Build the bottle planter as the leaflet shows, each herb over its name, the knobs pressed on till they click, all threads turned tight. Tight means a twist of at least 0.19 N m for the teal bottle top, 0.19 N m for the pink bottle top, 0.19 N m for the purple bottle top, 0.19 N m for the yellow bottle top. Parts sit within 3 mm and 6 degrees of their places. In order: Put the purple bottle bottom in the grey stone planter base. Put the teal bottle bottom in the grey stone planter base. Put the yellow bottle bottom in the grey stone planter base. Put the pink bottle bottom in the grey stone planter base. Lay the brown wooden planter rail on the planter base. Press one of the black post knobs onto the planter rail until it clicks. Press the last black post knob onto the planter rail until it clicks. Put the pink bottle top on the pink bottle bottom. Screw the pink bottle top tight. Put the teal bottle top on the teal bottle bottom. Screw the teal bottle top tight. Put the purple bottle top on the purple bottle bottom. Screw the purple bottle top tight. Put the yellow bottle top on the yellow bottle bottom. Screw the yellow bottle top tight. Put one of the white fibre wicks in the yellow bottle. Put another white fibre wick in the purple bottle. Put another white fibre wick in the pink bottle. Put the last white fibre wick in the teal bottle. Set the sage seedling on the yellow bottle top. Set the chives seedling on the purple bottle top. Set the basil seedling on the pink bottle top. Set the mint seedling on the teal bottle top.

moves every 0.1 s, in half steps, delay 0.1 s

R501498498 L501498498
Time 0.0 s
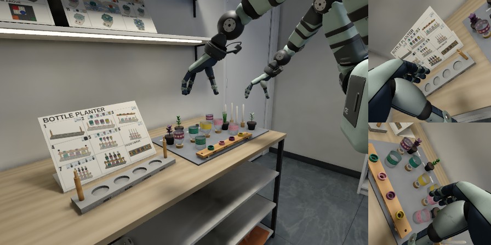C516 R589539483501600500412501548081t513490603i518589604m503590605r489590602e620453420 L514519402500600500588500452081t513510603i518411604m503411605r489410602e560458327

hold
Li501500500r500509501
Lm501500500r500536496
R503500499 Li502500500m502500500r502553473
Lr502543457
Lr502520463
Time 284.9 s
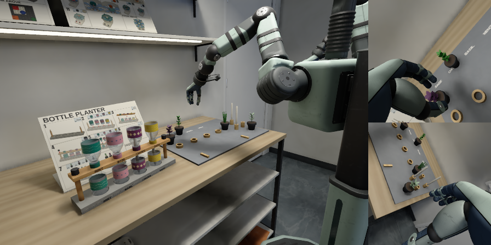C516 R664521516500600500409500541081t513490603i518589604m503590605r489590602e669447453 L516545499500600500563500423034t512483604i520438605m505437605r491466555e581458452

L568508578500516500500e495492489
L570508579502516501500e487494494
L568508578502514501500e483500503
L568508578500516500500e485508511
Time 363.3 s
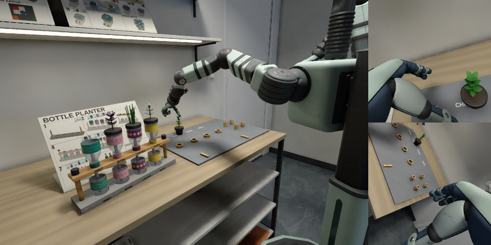C516 R664521516500600500409500541081t513490603i518589604m503590605r489590602e669447453 L481567521523589540588499453081t513508604i520413605m506414605r492466555e549493473

L508512520
hold
L501496496500500500500
hold
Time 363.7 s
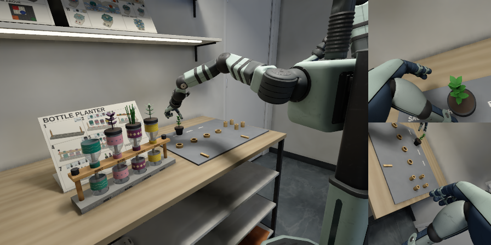C516 R664521516500600500409500541081t513490603i518589604m503590605r489590602e669447453 L483571527523589540587499451081t513508604i520413605m506414605r492466555e549497474

L501498498
L505512503t500495500i499502500m500503500
L510532514t500494500i499504500m500505500
L514550522t500495500i500504500
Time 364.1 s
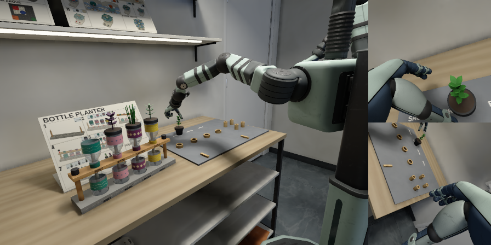C516 R664521516500600500409500541081t513490603i518589604m503590605r489590602e669447453 L483572528524589540587499450079t513506604i520414605m506414605r492466555e549498474

L517558524t500495500i500504500m500505500e507548515
L516556523t499494500i500505500m500505500
L514550519t499494500m500505500
L510538514t500494500i500504500m500505500
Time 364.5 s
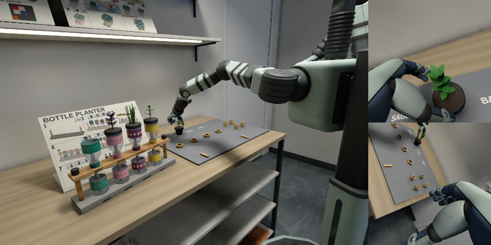C516 R664521516500600500409500541081t513490603i518589604m503590605r489590602e669447453 L486584533524589539587499450066t513499604i520421606m505421605r492466555e550506477

L509524508t500495500i500504500m500505500
L505514503t500495500i500504500m500505500
Lt500501500i500504500m500502500
Li500504500m500499500
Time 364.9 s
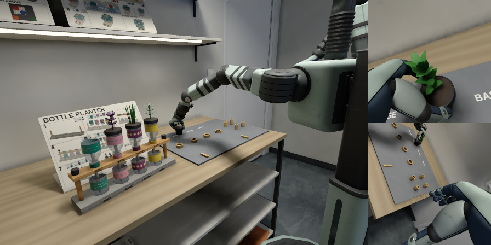C516 R664521516500600500409500541081t513490603i518589604m503590605r489590602e669447453 L488590535524589540587499450055t513494604i520426605m505426605r492466555e549511477

Lt500499500i501500500m500501500
Lt500492500i500501500m500503500
Lt500487499i500503500m500505499r500500497
Lt500487499i499505500m500506499
hold
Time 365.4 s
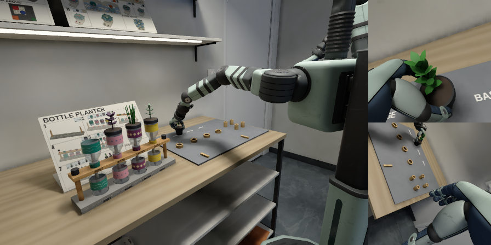C516 R664521516500600500409500541081t513490603i518589604m503590605r489590602e669447453 L488591535524589540587499451054t513493604i520427605m505426605r492466555e549511477

Lt501488499i499506500m500508499r500500498
L502482497500498500500r500500498
L500450493500496500500r500500498
L494424481500492500500
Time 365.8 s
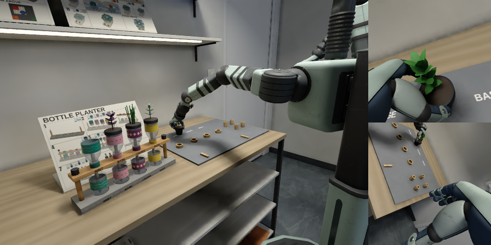C516 R664521516500600500409500541081t513490603i518589604m503590605r489590602e669447453 L488588535523589540587499451053t513492604i520427605m505427605r492466551e550507477

L485414461500490500500r500500498
L479418442500490500500
L473424430500488500500e505450486
L469432425500488500500r500499498
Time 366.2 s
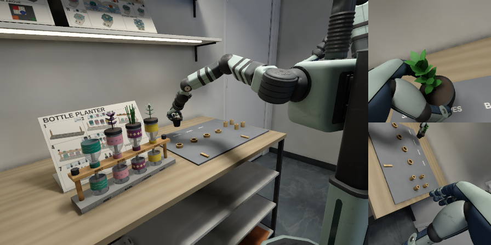C516 R664521516500600500409500541081t513490603i518589604m503590605r489590602e669447453 L484571526520589541591499458053t513492604i520427605m505427605r492466549e553494475

L468436423500488500500
L466438419500488500500
L465438416500488500500
L467442417500488500500
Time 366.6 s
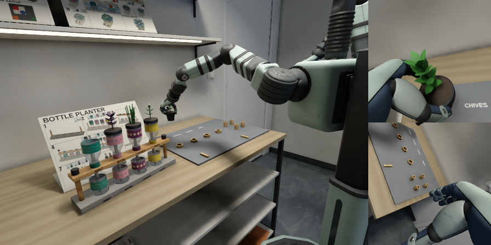C516 R664521516500600500409500541081t513490603i518589604m503590605r489590602e669447453 L477559512516589543594499466053t513492604i520427605m505427605r492465547e551486471

L465440416500488500500
L465442416500488500500e481468468
L466442419500488500500e481472468
L465442416498488499500e479470464
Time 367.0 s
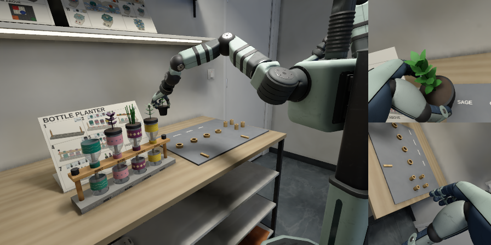C516 R664521516500600500409500541081t513490603i518589604m503590605r489590602e669447453 L469546494512589545597500474053t513492604i520427605m505427605r492465547e548478463

L467442414500488500500e478470458
L465444416500488500500e479472456
L465444416500488500500e477474455
L467444414500488500500e477476453
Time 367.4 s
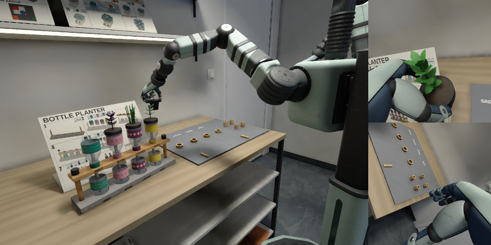C516 R664521516500600500409500542081t513490603i518589604m503590605r489590602e669447453 L461534476508589545599499484053t513492604i520427605m505427605r492465547e543471454

L467446414500488500500
L465448413500488500500
L465448413500488500500
L465450413500488500500
